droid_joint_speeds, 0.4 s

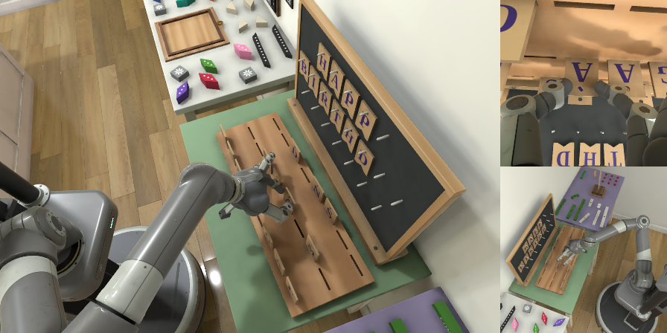R joints 57 69 97 123 -120 67 -52, 650 129 82, 61 24 -76, -37 93 0, 30, tips 0 -28 176, 30 120 161, 0 25 178, -30 118 163. Torso joints 549. Base. Camera 630 -249 851, -7 53 -85, 100 0 -8

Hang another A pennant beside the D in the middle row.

[0.03, -0.07, 0.10, -0.01, 0.08, 0.02, -0.03, 0.83, 0.000, 0.000, 0.000, 0.000, -0.005, 0.004, 0.000, 0.000, 0.000, 0.000, -0.004, 0.002, 0.000, 0.000, 0.000, 0.000]
